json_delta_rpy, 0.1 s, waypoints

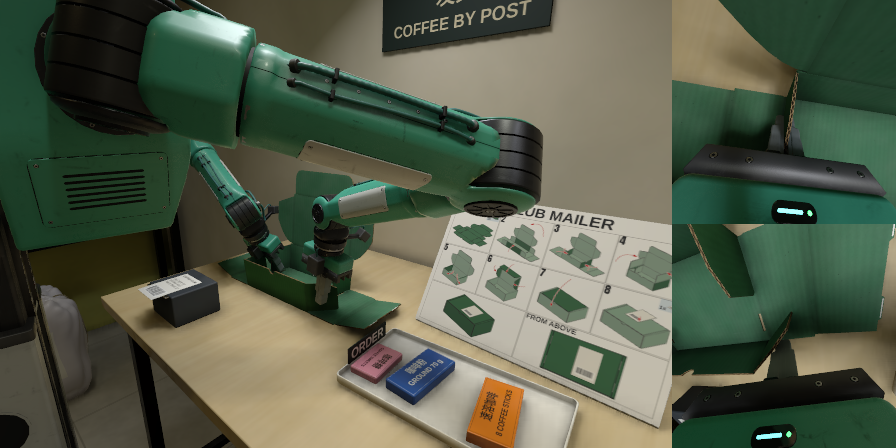R 423 -23 50, -6 18 -98, 18 -96 -19, 0. L 461 266 21, 49 11 -87, 21 -98 0, 3. Base. Camera 16 -663 436, 55 79 -27, 82 -58 -1

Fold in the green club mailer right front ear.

{"right": {"position": {"x": 19.2, "y": 40.9, "z": -0.8}, "rotation": {"roll": 0.7, "pitch": -0.7, "yaw": 0.0}}, "left": {"position": {"x": -0.7, "y": 1.5, "z": -5.9}, "rotation": {"roll": -0.3, "pitch": 0.7, "yaw": 0.2}, "grip": 0.00}, "base": {"forward": 0.8, "left": -0.5, "turn_left": 0.0}}
